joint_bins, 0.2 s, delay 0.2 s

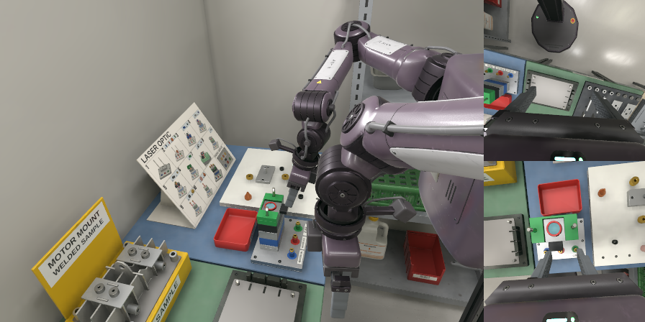R joints 103 63 -116 132 -71 -21 -14, 394 -237 163, 27 -4 -96, -18 -98 0, 49. L joints 151 34 -129 139 -54 32 -172, 323 132 303, 0 0 -100, 0 100 0, 110. Torso joints 827. Base. Camera 387 491 782, 15 -82 -56, -99 -12 -9

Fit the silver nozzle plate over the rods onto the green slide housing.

127 170 128 125 138 124 80 255 128 128 128 128 128 128 128 255 128 128 128 128
